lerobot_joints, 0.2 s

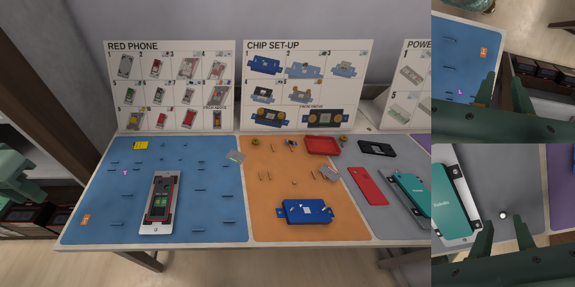R joints 91 99 -90 89 -117 96 -39, 345 -632 43, 1 1 -100, 0 -100 -1, 33. L joints 127 92 -109 135 135 -119 85, 330 378 117, -1 0 -100, -2 100 0, 28. Torso joints 268. Base. Head 0 48. Camera 174 0 449, 67 0 -74, 0 -100 0
{"right_j1.pos": 91.2, "right_j2.pos": 98.6, "right_j3.pos": -90.1, "right_j4.pos": 88.7, "right_j5.pos": -117.0, "right_j6.pos": 96.3, "right_j7.pos": -39.3, "right_grip.pos": 30, "left_j1.pos": 127.5, "left_j2.pos": 92.2, "left_j3.pos": -109.4, "left_j4.pos": 135.2, "left_j5.pos": 135.1, "left_j6.pos": -118.5, "left_j7.pos": 84.6, "left_grip.pos": 25, "t1.pos": 267.9, "forward.pos": 0.0, "left.pos": 0.0, "turn_left.pos": 0.0, "pan.pos": 0.1, "tilt.pos": 47.7}

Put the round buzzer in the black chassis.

{"right_j1.pos": 90.2, "right_j2.pos": 97.9, "right_j3.pos": -92.3, "right_j4.pos": 87.9, "right_j5.pos": -115.0, "right_j6.pos": 92.1, "right_j7.pos": -37.7, "right_grip.pos": 22, "left_j1.pos": 127.5, "left_j2.pos": 92.1, "left_j3.pos": -109.4, "left_j4.pos": 135.2, "left_j5.pos": 135.1, "left_j6.pos": -118.5, "left_j7.pos": 84.6, "left_grip.pos": 25, "t1.pos": 267.8, "forward.pos": 0.0, "left.pos": 0.2, "turn_left.pos": 0.0, "pan.pos": 0.2, "tilt.pos": 47.7}
